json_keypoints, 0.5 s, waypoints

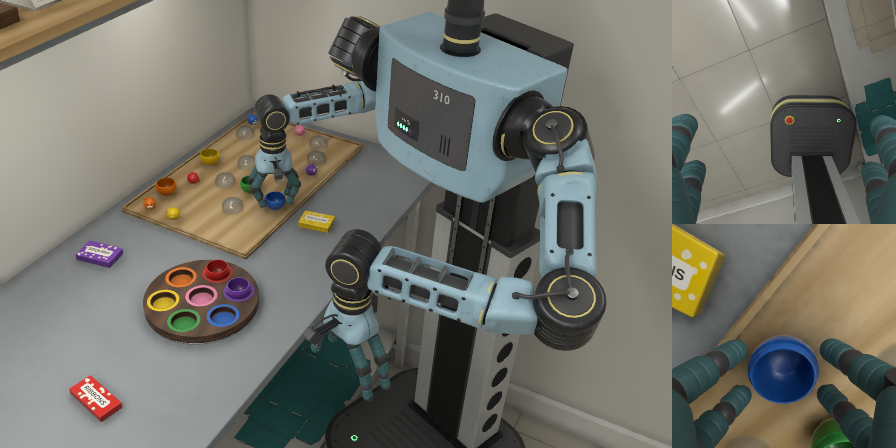R 144 -434 39, 0 0 -100, 89 -46 0, 48, tips 19 -32 131, 19 32 131, -19 32 131, -19 -32 131. L 411 151 136, 0 0 -100, 0 -100 0, 112, tips 19 66 131, 19 -66 131, -19 -66 131, -19 66 131. Base. Camera 986 787 1051, -52 -61 -59, -77 64 2
{"right": {"points": [143.6, -433.7, 159.5, 113.4, -418.5, 39.5, 173.6, -449.3, 39.5], "thumb": [18.7, -31.9, 130.7], "index": [18.6, 32.0, 130.9], "middle": [-18.6, 32.2, 131.1], "ring": [-18.6, -32.2, 131.0]}, "left": {"points": [411.0, 150.7, 255.6, 410.7, 84.9, 135.6, 410.7, 216.6, 135.6], "thumb": [18.6, 66.1, 131.0], "index": [18.6, -66.2, 131.0], "middle": [-18.6, -66.2, 131.0], "ring": [-18.6, 66.2, 131.0]}, "base": [0.0, 0.0, 0.000]}

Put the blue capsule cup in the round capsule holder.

{"right": {"points": [143.5, -434.3, 157.5, 119.4, -421.5, 37.5, 167.6, -446.2, 37.4], "thumb": [18.7, -28.9, 130.6], "index": [18.6, 27.0, 129.9], "middle": [-18.6, 27.2, 130.2], "ring": [-18.6, -27.2, 130.0]}, "left": {"points": [410.9, 150.2, 255.1, 410.7, 84.3, 135.1, 410.7, 216.0, 135.1]}, "base": [0.2, 0.0, 0.001]}
